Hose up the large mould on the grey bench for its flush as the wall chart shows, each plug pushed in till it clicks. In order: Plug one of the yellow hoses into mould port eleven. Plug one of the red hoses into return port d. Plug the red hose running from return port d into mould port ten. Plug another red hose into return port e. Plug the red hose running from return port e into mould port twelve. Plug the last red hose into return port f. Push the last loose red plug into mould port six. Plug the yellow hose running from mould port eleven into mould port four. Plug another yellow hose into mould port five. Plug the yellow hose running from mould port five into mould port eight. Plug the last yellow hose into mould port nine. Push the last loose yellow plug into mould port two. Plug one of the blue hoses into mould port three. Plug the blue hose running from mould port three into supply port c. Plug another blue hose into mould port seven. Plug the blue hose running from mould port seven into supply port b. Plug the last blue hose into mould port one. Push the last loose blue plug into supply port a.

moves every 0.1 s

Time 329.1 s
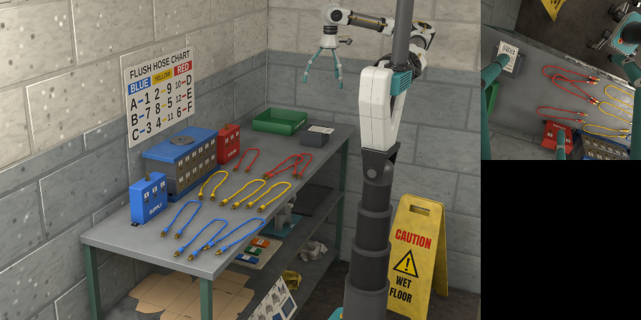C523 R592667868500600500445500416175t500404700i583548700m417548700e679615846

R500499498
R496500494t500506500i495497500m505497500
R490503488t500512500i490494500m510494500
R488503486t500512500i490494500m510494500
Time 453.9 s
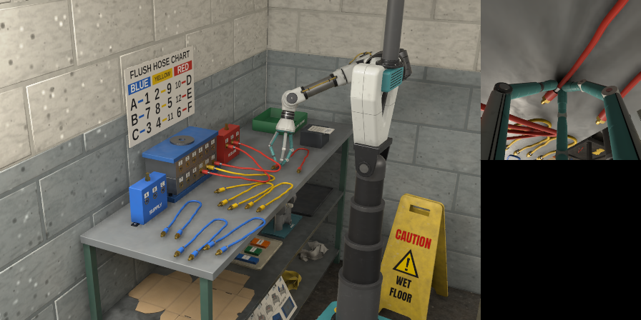C523 R543758855484593468587498450003t500488698i504505697m498504696e635648862

R500453498501512498500t500534485i463476476m534478479
R498441499501517497500t500526489i471481483m525483485
R492440504501525496500i472481484m525483486
R485447509501533496500e508479503
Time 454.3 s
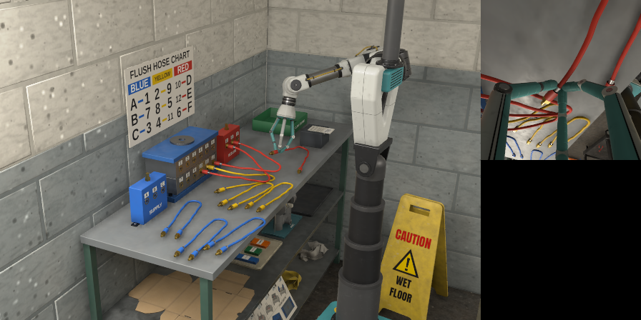C523 R542743856481594472577497437003t500487698i504505697m497504696e641642863

R479460514501539496500
R474472517501542497500
R472483519500543497500t500530487i467479480m529480483
R470490520499544499500t500534485i463476476m533478479
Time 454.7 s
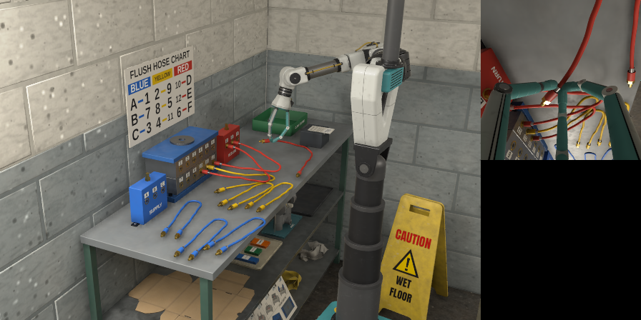C523 R533732863474595484537494407003t500488698i504505698m498505696e640638864

R469494521498544500500t500537482i459474472m537476475
R469497521498544502500
R469499521497544503500
R470502521496543504500e484509498
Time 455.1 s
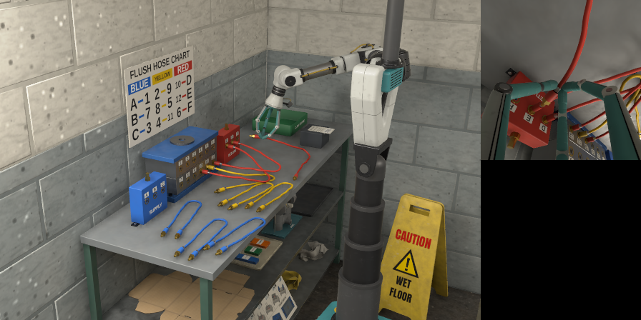C523 R524732870468595494495492400003t500488698i504505697m498505696e635640864

R473511518496539505500t500530487i466479479m529480482e484509498
R478519515497532505500t500526489i471481483m524483486e486513497
R481521510498522504500
R484517508
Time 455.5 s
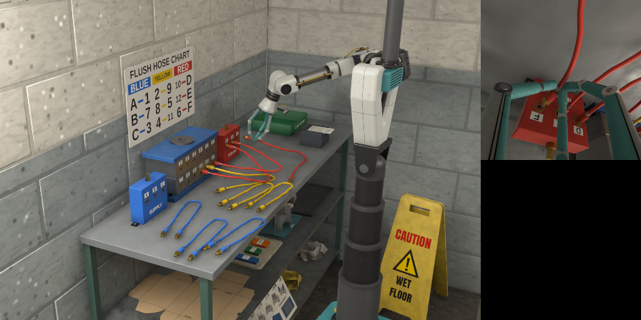C523 R514737877463593503458487410003t500488698i505505698m498505696e630644863

R488510505
hold
hold
hold
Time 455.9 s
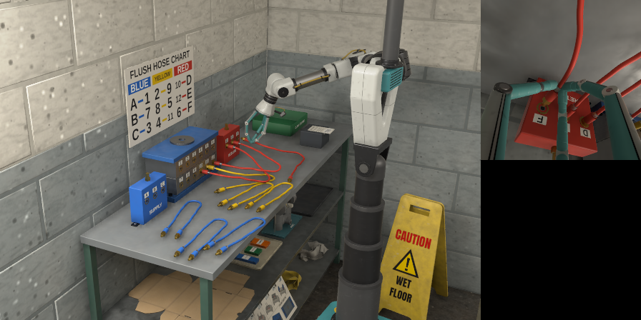C523 R512739878463593504456486411003t500488698i505505698m498505696e627646863

hold
hold
R501499498500501500500
hold
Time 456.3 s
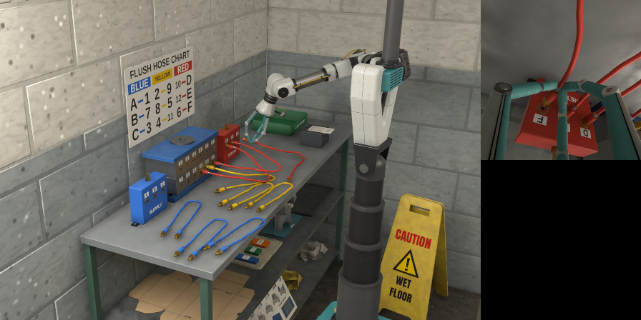C523 R512739878463593505456486411003t500488698i505505698m498505696e627646863

hold
hold
hold
hold
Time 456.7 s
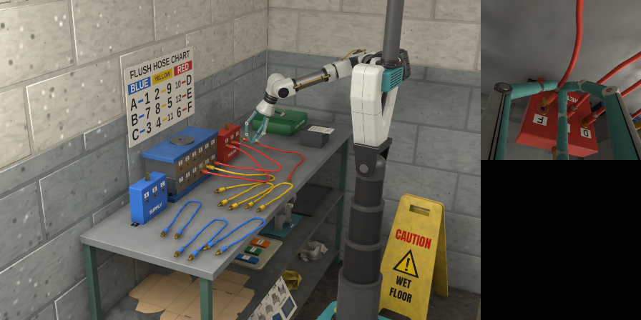C523 R512739878462593505455486412003t500488698i505505698m498505696e627646863

hold
hold
hold
hold
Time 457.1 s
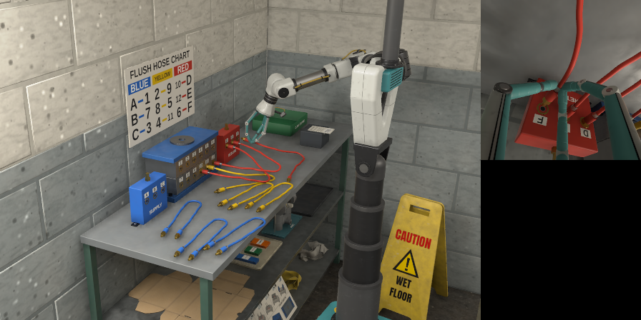C523 R512740878463593505455486412003t500488698i505505698m498505696e627646863

hold
hold
hold
R497498499
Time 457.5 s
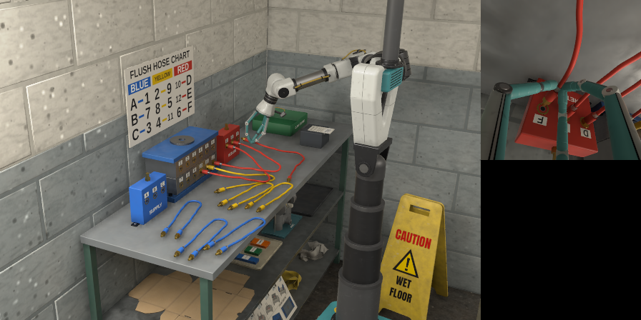C523 R512740878463593505455486412003t500488698i505505698m498505696e627646863

R494498500
R491498500
R490499500
R491499499
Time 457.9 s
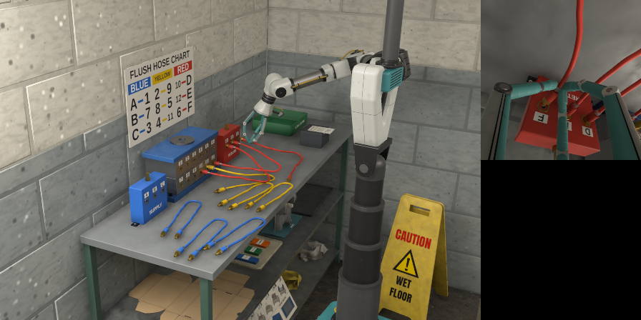C523 R509740879463593504455486412003t500488698i505505698m498505696e625646862

R492500500
R494501500
R495501500
R495501499
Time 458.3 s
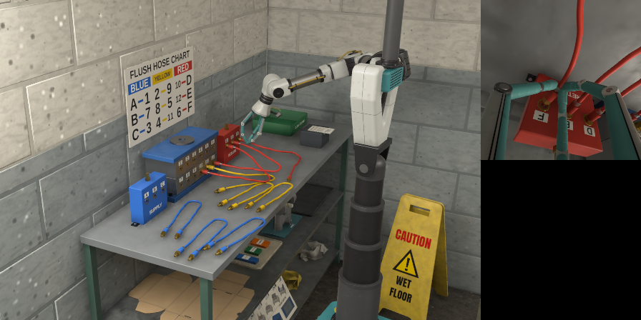C523 R507740879463593505455486412004t500487698i505505698m498505696e622647862

R495500500
R496498503500498499500t500528488i469480481m526481484
R496496505499495497500t500532486i465477478m531479481
R495494507499493496500t500535483i461475474m534476477
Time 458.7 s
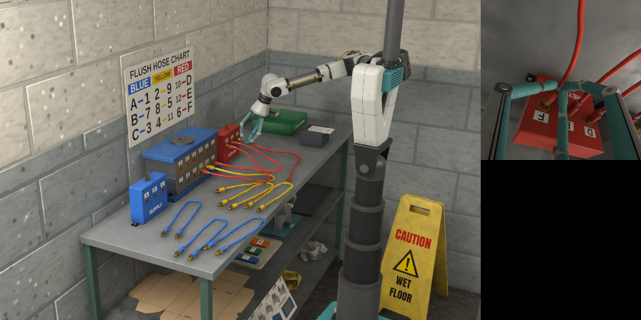C523 R507741880464593503457486411004t500488698i505505698m498505696e620647861

R494492507498493496500t500537482i459474472m536475476
R495493505
R496494503499497499500
hold
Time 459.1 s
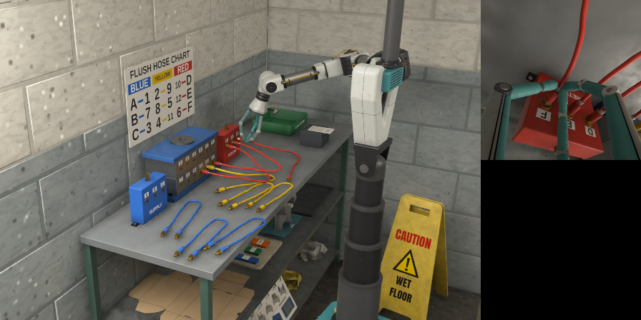C523 R506740881467595499462486408003t500488698i505505698m499505695e617646861

hold
hold
hold
R496496500
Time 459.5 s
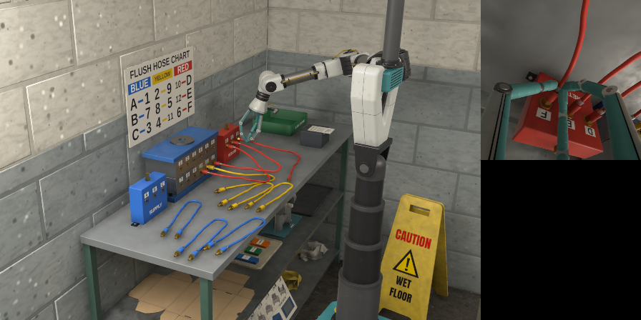C523 R506740881468595499463486408003t500488698i505505698m499505695e616646861

R495495501
R493494502
R491494503
R489494503i458474472
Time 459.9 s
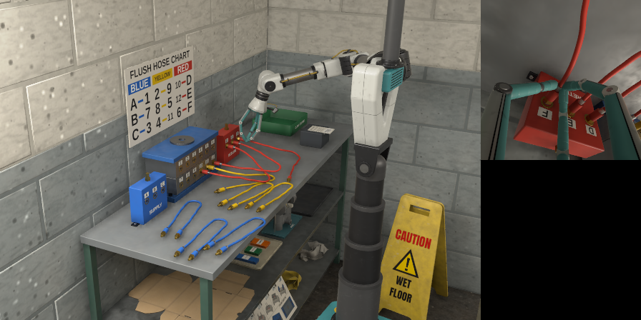C523 R506739882468595499462486408004t500488698i506505698m500505695e615646861

R488494503
R486494504
R485493504
R485493504
